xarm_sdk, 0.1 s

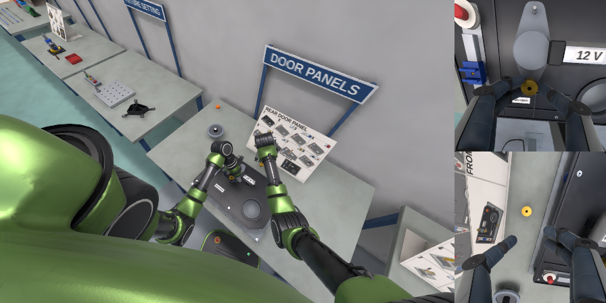R 605 27 131, 0 0 -100, -100 0 0, 43, tips 0 -30 145, 12 29 146, -12 29 146. L 425 131 111, 3 4 -100, -34 -94 -4, 21, tips 0 20 145, 12 -18 147, -12 -18 147. Base. Camera 98 26 929, 49 19 -85, 37 -93 0
right.set_servo_cartesian([605.3, 27.0, 131.3, 180.0, 0.1, -90.0])
right.set_gripper_position(287)
right.move_thumb(0.0, -30.4, 145.0)
right.move_index(11.5, 29.3, 146.3)
right.move_middle(-11.5, 29.3, 146.3)
left.set_servo_cartesian([425.3, 130.5, 110.8, -177.6, -0.8, -19.7])
left.set_gripper_position(141)
left.move_thumb(0.0, 20.4, 144.7)
left.move_index(11.5, -17.6, 146.6)
left.move_middle(-11.5, -17.7, 146.6)
base.move(0.0, 0.0, 0.0)

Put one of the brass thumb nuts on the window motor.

right.set_servo_cartesian([605.3, 26.9, 131.5, 180.0, 0.1, -90.0])
right.set_gripper_position(288)
right.move_thumb(0.0, -29.9, 145.1)
right.move_index(11.5, 29.0, 146.3)
right.move_middle(-11.5, 29.0, 146.2)
left.set_servo_cartesian([424.1, 131.3, 117.2, -177.6, -0.8, -13.2])
left.set_gripper_position(186)
left.move_thumb(0.0, 24.4, 144.7)
left.move_index(11.5, -21.6, 146.6)
left.move_middle(-11.5, -21.7, 146.6)
base.move(-0.1, -0.1, 0.0)
